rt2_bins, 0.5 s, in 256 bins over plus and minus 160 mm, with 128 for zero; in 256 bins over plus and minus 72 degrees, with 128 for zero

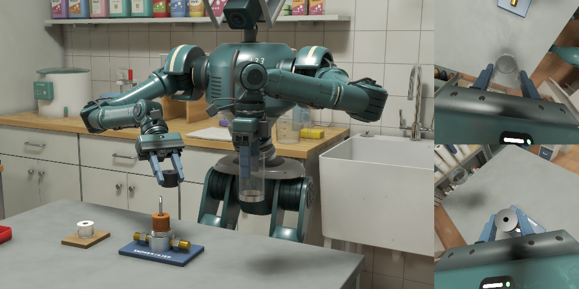R 506 2 183, 45 59 -67, 80 -60 1, 41. L 506 210 227, -1 1 -100, -99 -12 0, 56. Base. Camera 1613 687 528, -87 -44 -20, -45 89 0

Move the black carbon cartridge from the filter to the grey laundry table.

0 66 137 81 128 127 140 171 128 128 128 128 128 128 149 128 128 128
